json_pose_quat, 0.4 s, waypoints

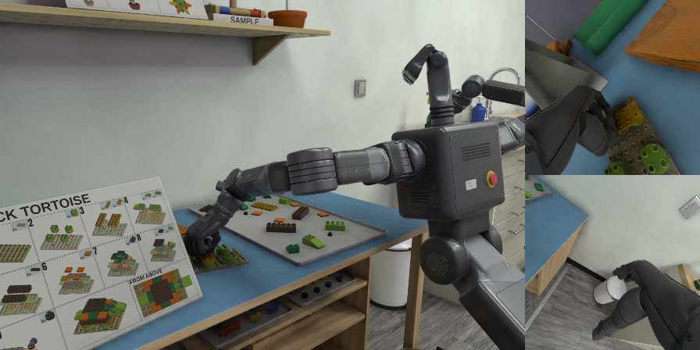R 319 -390 1002, 0 0 -100, 100 0 0, 96, tips 15 -12 123, 21 106 124, 4 106 125, -13 107 122, -28 104 102. L 336 635 763, 2 1 -100, -17 -99 -1, 0, tips 18 -45 98, 19 -59 104, 6 -44 69, -10 -41 61, -21 -40 55. Base. Camera -657 1149 1254, 79 -57 -23, -58 -81 0
{"right": {"position": [0.319, -0.390, 1.002], "rotation": [0.001, -0.707, -0.707, -0.001], "gripper": 0.096, "thumb": [0.015, -0.012, 0.123], "index": [0.021, 0.106, 0.124], "middle": [0.004, 0.106, 0.125], "ring": [-0.013, 0.107, 0.122], "little": [-0.028, 0.104, 0.102]}, "left": {"position": [0.336, 0.635, 0.763], "rotation": [0.005, -0.996, 0.086, -0.008], "gripper": 0.000, "thumb": [0.018, -0.045, 0.098], "index": [0.019, -0.059, 0.104], "middle": [0.006, -0.044, 0.069], "ring": [-0.010, -0.041, 0.061], "little": [-0.021, -0.040, 0.055]}, "base": [0.000, 0.000, 0.000]}

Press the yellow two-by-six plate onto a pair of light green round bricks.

{"right": {"position": [0.320, -0.387, 1.003], "rotation": [0.000, -0.707, -0.707, 0.000]}, "left": {"position": [0.335, 0.633, 0.768], "rotation": [0.000, -0.996, 0.088, -0.001], "gripper": 0.005, "thumb": [0.017, -0.033, 0.106], "index": [0.018, -0.062, 0.107], "middle": [0.006, -0.044, 0.072], "ring": [-0.010, -0.040, 0.064], "little": [-0.021, -0.040, 0.057]}}
